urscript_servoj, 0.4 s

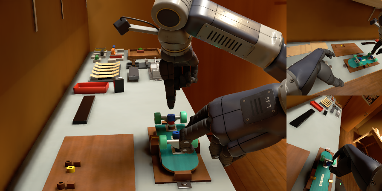R joints -42 46 33 78 -67 -115 81, 496 -162 91, 1 0 -100, -7 -100 0, 13, tips 15 27 124, 15 67 125, 6 43 74, -10 40 66, -21 39 59. L joints -97 5 122 126 43 -90 11, 406 153 120, 10 -70 -70, -99 -14 0, 91, tips 15 6 124, 24 -100 125, 6 -101 125, -10 -40 66, -21 -39 59. Torso joints 559. Base. Camera 459 705 331, 11 -96 -26, -99 -11 -3
servoj([-0.7372, 0.7987, 0.5842, 1.3535, -1.1694, -2.0130, 1.4177]) # right
rq_move(221) # right
set_thumb([0.015, 0.027, 0.124]) # right
set_index([0.015, 0.067, 0.125]) # right
set_middle([0.006, 0.043, 0.074]) # right
set_ring([-0.010, 0.040, 0.066]) # right
set_little([-0.021, 0.039, 0.059]) # right
servoj([-1.6897, 0.0822, 2.1358, 2.1937, 0.7517, -1.5689, 0.1852]) # left
rq_move(13) # left
set_thumb([0.015, 0.006, 0.124]) # left
set_index([0.024, -0.100, 0.125]) # left
set_middle([0.006, -0.101, 0.125]) # left
set_ring([-0.010, -0.040, 0.066]) # left
set_little([-0.021, -0.039, 0.059]) # left
set_torso([0.559])
set_base([0.000, 0.000, 0.0000])

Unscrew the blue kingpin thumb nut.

servoj([-0.7987, 1.0373, 0.9822, 1.1230, -1.4744, -1.9805, 1.7719]) # right
set_middle([0.006, 0.043, 0.073]) # right
set_ring([-0.010, 0.040, 0.065]) # right
servoj([-1.6898, 0.0778, 2.1330, 2.1966, 0.7534, -1.5696, 0.1919]) # left
rq_move(12) # left
set_thumb([0.015, 0.007, 0.124]) # left
set_middle([0.006, -0.100, 0.125]) # left
set_little([-0.021, -0.039, 0.060]) # left
set_base([0.000, 0.000, 0.0002])
